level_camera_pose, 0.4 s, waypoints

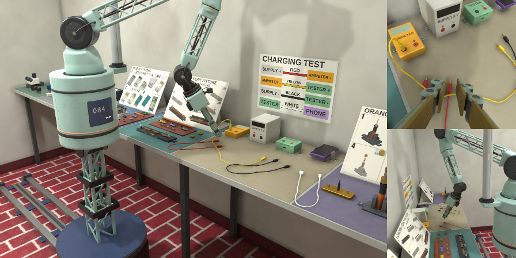R 112 584 1574, 49 87 6, 13 0 -99, 24. Base. Camera 670, 0 34 94, 100 1 0
R528646643549587506513500401024 B500500500

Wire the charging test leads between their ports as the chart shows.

R530657644549587505511500401024
